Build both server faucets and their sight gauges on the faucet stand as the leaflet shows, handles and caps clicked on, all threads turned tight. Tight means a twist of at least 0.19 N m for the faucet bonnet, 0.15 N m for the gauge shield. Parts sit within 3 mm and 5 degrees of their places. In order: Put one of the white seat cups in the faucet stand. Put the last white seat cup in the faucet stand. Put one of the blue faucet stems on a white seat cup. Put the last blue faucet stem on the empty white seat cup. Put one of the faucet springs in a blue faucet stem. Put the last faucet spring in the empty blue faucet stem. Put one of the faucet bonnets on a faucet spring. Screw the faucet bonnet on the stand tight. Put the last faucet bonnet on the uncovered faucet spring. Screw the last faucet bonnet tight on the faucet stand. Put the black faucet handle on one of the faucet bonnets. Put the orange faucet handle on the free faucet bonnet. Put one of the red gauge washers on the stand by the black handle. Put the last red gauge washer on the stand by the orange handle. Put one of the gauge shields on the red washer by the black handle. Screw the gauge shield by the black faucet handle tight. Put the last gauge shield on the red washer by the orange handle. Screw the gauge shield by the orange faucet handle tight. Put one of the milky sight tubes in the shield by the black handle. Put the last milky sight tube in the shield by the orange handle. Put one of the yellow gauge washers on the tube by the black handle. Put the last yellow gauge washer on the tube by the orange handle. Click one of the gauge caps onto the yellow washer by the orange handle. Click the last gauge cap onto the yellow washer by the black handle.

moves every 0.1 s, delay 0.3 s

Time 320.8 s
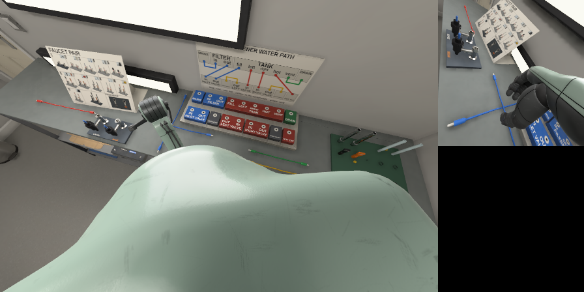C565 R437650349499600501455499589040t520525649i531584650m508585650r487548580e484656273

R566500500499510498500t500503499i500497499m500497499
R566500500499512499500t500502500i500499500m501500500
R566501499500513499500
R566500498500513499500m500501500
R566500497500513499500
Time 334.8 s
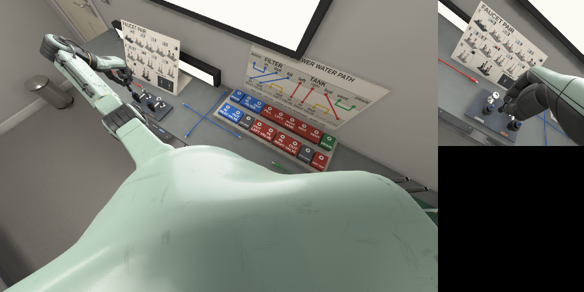C566 R386634399500600500558500582003t520545649i531566650m508567650r487551567e431595312

hold
hold
hold
R500501500
R500503501501501501500
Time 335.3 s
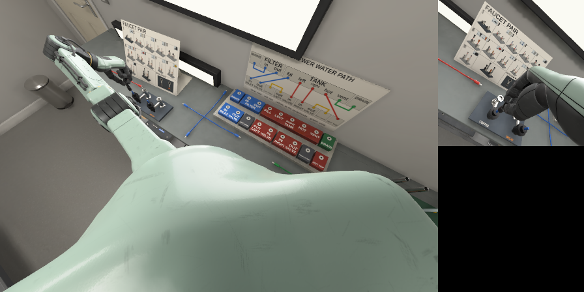C565 R383637403500600500558500582003t520545649i531566650m508567650r487551567e430588314

R501505502
R501505501
R500505500
R500505500
R500505500
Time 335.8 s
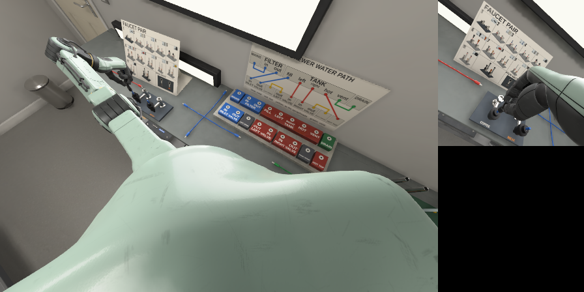C565 R383638403499600501558500581003t520545649i531566650m508567650r487551567e430589314

R500505500
R500506500
R500506500
R500505500
R500504500
